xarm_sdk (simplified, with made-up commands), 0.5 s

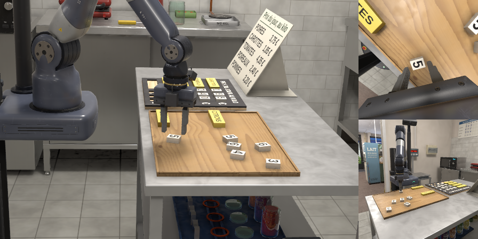R 400 -173 48, 0 0 -100, 95 -33 0, 46. Base. Camera 267 -1739 594, 9 95 -31, 100 -8 4
arm.set_servo_cartesian([399.7, -172.6, 47.6, 179.9, -0.2, 70.9])
arm.set_gripper_position(354)
base.move(0.0, 0.0, 0.0)

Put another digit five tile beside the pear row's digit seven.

arm.set_servo_cartesian([400.3, -171.1, 47.2, 179.9, -0.2, 70.9])
base.move(0.1, 0.0, 0.0)
